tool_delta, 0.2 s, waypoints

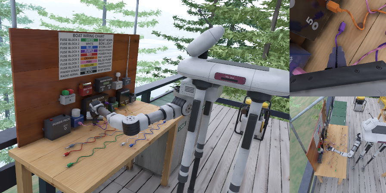R -293 701 1468, -12 82 56, 98 0 21, 2. Base. Camera 732, 3 30 95, 99 -11 0

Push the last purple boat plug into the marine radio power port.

R466510464500499499498 B500500500
